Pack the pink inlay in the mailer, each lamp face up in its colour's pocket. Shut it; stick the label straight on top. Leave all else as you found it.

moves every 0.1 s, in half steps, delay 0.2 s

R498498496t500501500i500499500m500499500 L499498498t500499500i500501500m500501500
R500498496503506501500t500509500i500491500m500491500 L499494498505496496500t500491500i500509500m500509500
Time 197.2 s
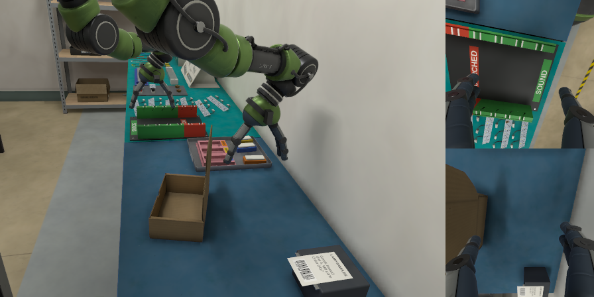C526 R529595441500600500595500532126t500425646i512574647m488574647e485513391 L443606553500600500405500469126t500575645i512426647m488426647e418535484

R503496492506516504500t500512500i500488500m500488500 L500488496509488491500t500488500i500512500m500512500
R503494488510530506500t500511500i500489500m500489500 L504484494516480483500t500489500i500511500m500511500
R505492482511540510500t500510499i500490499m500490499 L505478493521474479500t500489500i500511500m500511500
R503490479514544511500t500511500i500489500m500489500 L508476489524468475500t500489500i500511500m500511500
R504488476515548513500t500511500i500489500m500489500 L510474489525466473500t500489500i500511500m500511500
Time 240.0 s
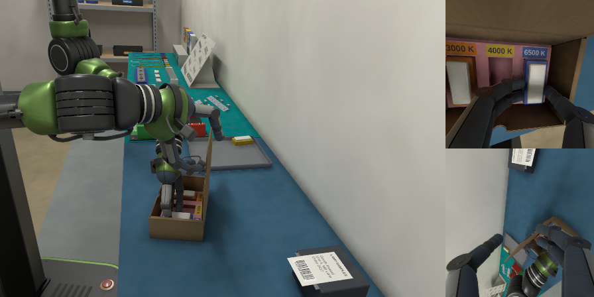C526 R498569394554574540440567456054t500464645i512535646m488535646e375550385 L480626421511598485492486401030t500547646i512500642m488501642e403551488

Lt500508500i500495503m500495503
Lt500509499i500494503m500494503
Lt500509499i500497502m500494503
Lt500507499
Lt500505499i500500501
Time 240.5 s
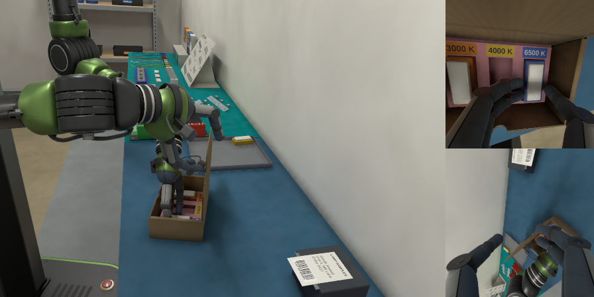C526 R498569394554574540440567456054t500464645i512535646m488535646e375550385 L480625421511598485492486401036t500551646i512496644m488499642e403551488

Lt500502499
Lt500500499i500502500
Lt500498500m500497502
Lt500497500i500502499m500498502
Lt500497500i500500499m500499501
Lt500497501i500499500m500500501
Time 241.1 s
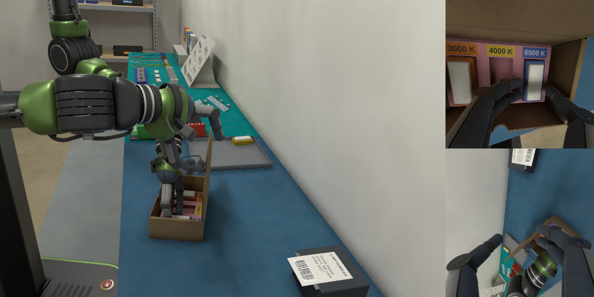C526 R498569394554574540440567456054t500464645i512535646m488535646e375550385 L480625421511598485492486401037t500551645i512497645m488497643e403551488

Lt500500501m500501501
hold
L499496501t500483499i500482502m500480503
L497466500t500482499i500473502m500468503
L496432504i500477501m500465502
L491406524501498499500t500490499i500485500m500471500
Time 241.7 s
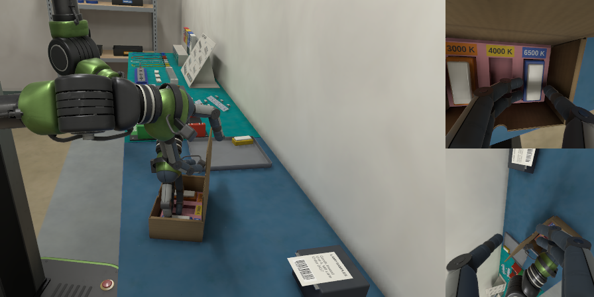C526 R498569394554574540440567456054t500464645i512535646m488535646e375550385 L480625421511598485492486401034t500547646i512494645m488498644e403551488

L488400551501494499500m500492500
L491420587503490497500t500499500m500502500
L498448618504486496500m500507500
L506472636505484494500m500505500
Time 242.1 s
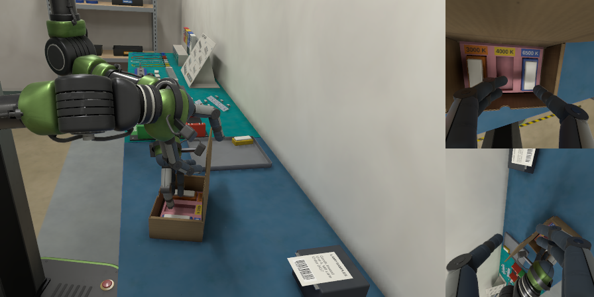C526 R499569394554574540440567456054t500464645i512535646m488535646e375550385 L480613423512598485493486401047t500530645i512471646m488463646e399552491

L515486644505484494500
L525494645506484497500
L535498643506484497500
L543500640506484500500
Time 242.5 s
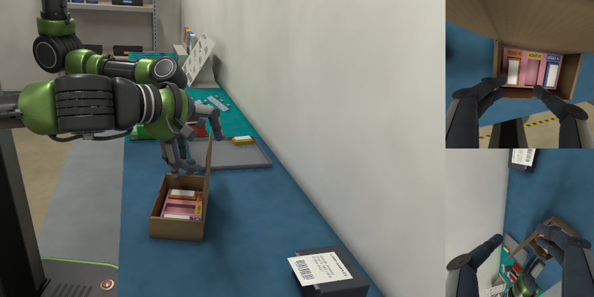C526 R498569394554574540440567456054t500464645i512535646m488535646e375550385 L481607445516598488501488401044t500531645i512470646m488469646e388551493

L550504638506484500500
L557506636507484501500
L564508634507484501500
L568508633507484501500
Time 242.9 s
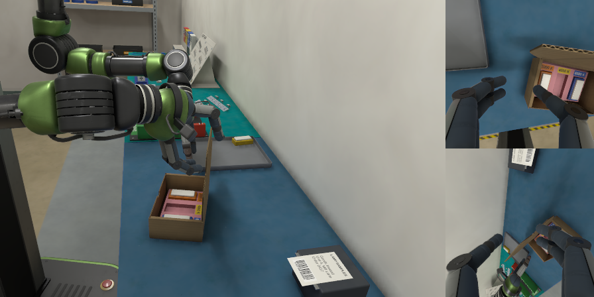C526 R498569394554574540440567456054t500464645i512535646m488535646e375550385 L487607467517598492509490401044t500531645i512470646m488470646e391551491

L572510631506484503500
L575510628507484504500
L578512625507484504500
L579512624507484504500
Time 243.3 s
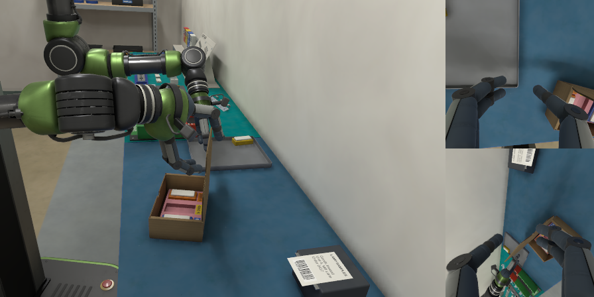C526 R499569394554574540440567456054t500464645i512535646m488535646e375550385 L498608488517599496518493402044t500531645i512470646m488470646e403551491

L580514622506486505500
L583514622506486505500
L585514621506486505500
L585514621506484505500
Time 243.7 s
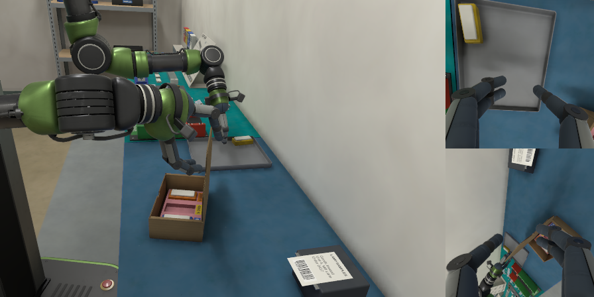C526 R498569394554574540440567456054t500464645i512535646m488535646e375550385 L511611507514599500526496404044t500531645i512470646m488470646e419549498

L582514618504486504500
L575512607506486503500
L564510593506488503500
L542506560
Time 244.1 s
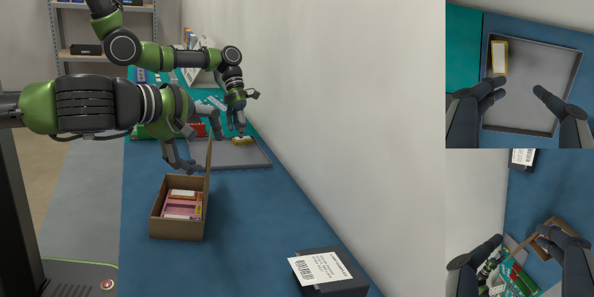C526 R499569394554574540440567456054t500464645i512535646m488535646e375550385 L524614526511599503534499406044t500531645i512470646m488470646e437542508

L521502533
hold
hold
hold
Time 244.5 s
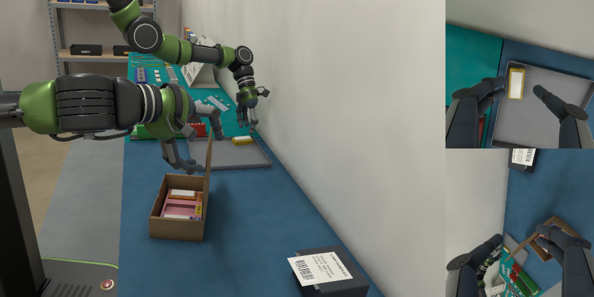C526 R499569394554574540440567456054t500464645i512535646m488535646e375550385 L531615536509599506538502407044t500531645i512470646m488470646e444537513

hold
hold
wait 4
L485516492
L475536488
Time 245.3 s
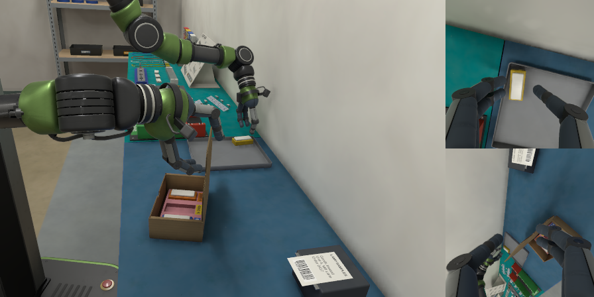C526 R498569394554574540440567456054t500464645i512535646m488535646e375550385 L532615536509599506538502407044t500531645i512470646m488470646e444537513

L475550488
L484550491
L494536489
L502520483
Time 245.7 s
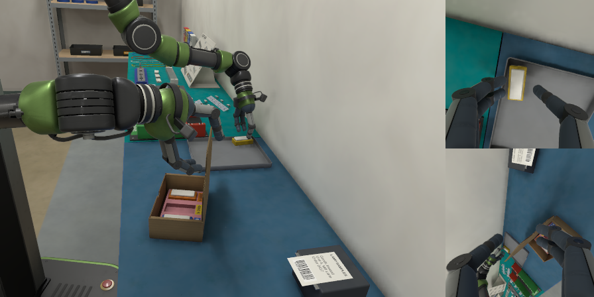C526 R498569394554574540440567456054t500464645i512535646m488535646e375550385 L529621535509599506538502407044t500531645i512470646m488470646e443538512

L507506477
L507500477
hold
L497500494
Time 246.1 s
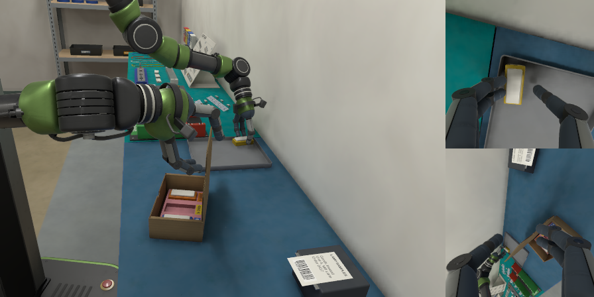C526 R499569394554574540440567456054t500464645i512535646m488535646e375550385 L530624532509599506538502407044t500531645i512470646m488470646e444537511

L487506496m500501501
L477514495
L477514495
L483512495
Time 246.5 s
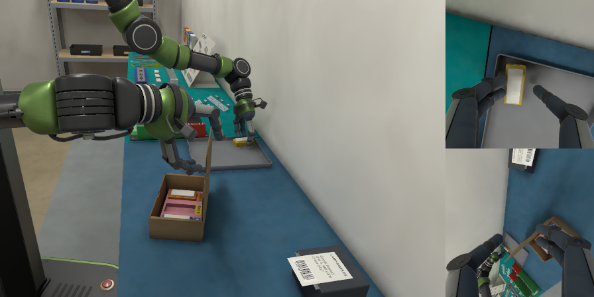C526 R498569394554574540440567456054t500464645i512535646m488535646e375550385 L529624531510599506538502407044t500531645i512470646m488470646e444538511

hold
hold
hold
hold
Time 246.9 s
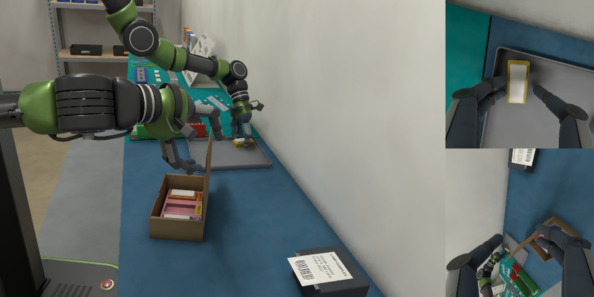C526 R498569394554574540440567456054t500464645i512535646m488535646e375550385 L527626531509599506538502407044t500531645i512470646m488470647e442539510

Lt500495500i500505500m500506499
hold
Lm500506499
Lt500495500i500505500m500505500
Lt500495500i500505500m500504500
Lt500498500m500504500
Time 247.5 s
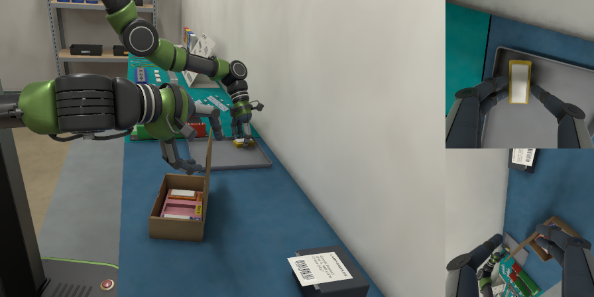C526 R498569394554574540440567456054t500464645i512535646m488535646e375550385 L527626531509599506538502407034t500526645i512474646m488476646e442539510

Lt500497499i500502499m500502499
Lt500491497i500506498m500506498
Lt500485495i500510497m500510497
Lt500485495i500511497m500511497
L494482495i500512497m500512497
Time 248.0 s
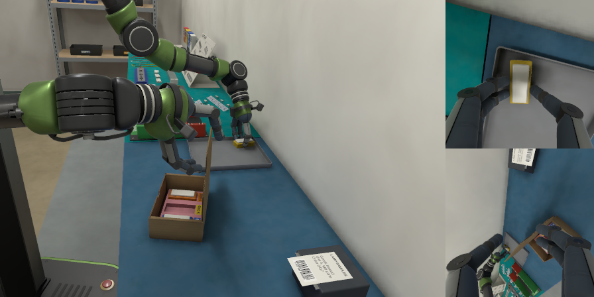C526 R498569394554574540440567456054t500464645i512535646m488535646e375550385 L527626531509599506538502407030t500524645i512476646m488478646e442539510

L488456486500502500500
L473436464500504500500
L453432436500508500500m500512496
L435442408500512500500
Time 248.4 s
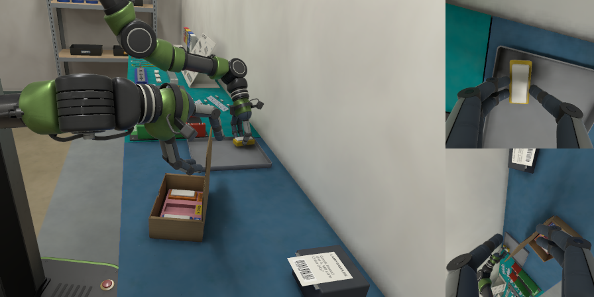C526 R499569394554574540440567456054t500464645i512535646m488535646e375550385 L526622529510599506537502407029t500523645i512477646m488478646e438541508

L423458392500514497500
L417470383500514497500
L414480381499514499500
L415482379500516500500
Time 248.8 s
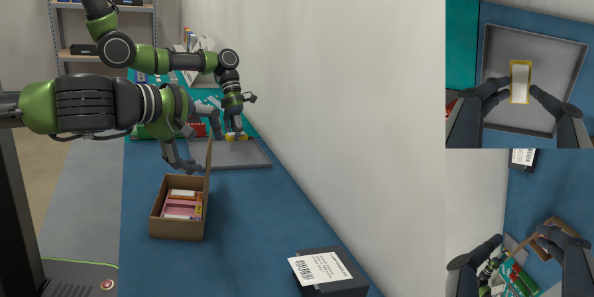C526 R498569394554574540440567456054t500464645i512535646m488535646e375550385 L517615516511599506532502405029t500523645i512477646m488478646e427547501

L417484378500516500500
L420484378500516500500
L420484378500516500500
L421484376500516500500
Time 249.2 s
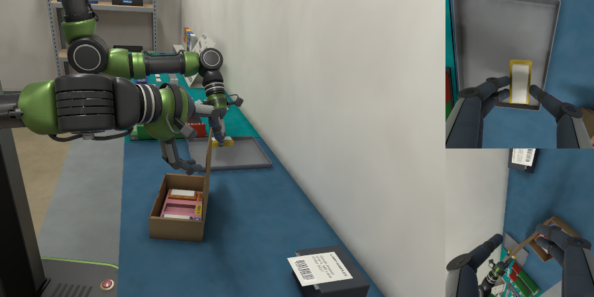C526 R498569394554574540440567456054t500464645i512535646m488535646e375550385 L502612495512599505523502403029t500523645i512477646m488478646e407551492

L425484374500516500500
L429484373499516499500
L433486371499516499500
L436486368500516500500
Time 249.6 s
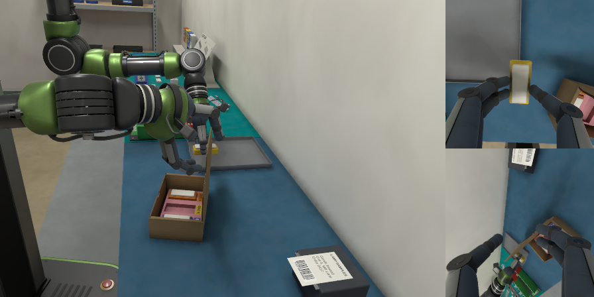C526 R498569394554574540440567456054t500464645i512535646m488535646e375550385 L491609475512599505514503401029t500523645i512477646m488478646e395551491

L440488367500516500500
L446488364500516503500
L450490362500516503500
L463492363500516503500
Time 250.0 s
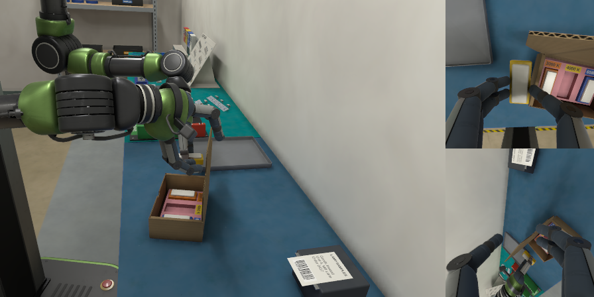C526 R498569394554574540440567456054t500464645i512535646m488535646e375550385 L483608457513599505507504400029t500523645i512477646m488478646e391551492

L478496364500516503500
L499502385500514503500
L522506417
L528508452
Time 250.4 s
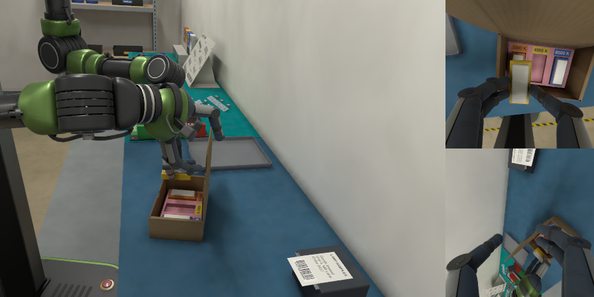C526 R498569394554574540440567456054t500464645i512535646m488535646e375550385 L477607434512599505497505400029t500523645i512477646m488478646e397551492

L523504478
hold
hold
hold
